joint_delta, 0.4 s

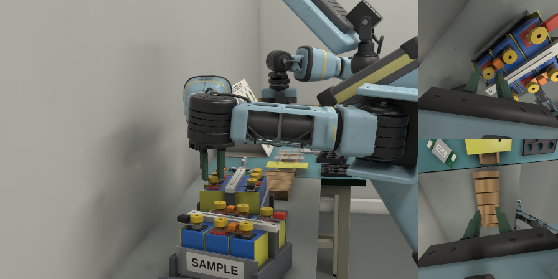R joints 152 72 -108 109 -77 97 108, 455 -398 201, 0 1 -100, -95 -32 0, 32. L joints 127 24 -89 98 95 -92 30, 505 73 143, 0 1 -100, -69 -72 0, 33. Torso joints 334. Base. Camera -34 1432 511, 37 -91 -18, -93 -37 -2

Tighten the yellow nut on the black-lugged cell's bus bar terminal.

R505500504499503506501500 L522501482501517513999500 T496 B500500500
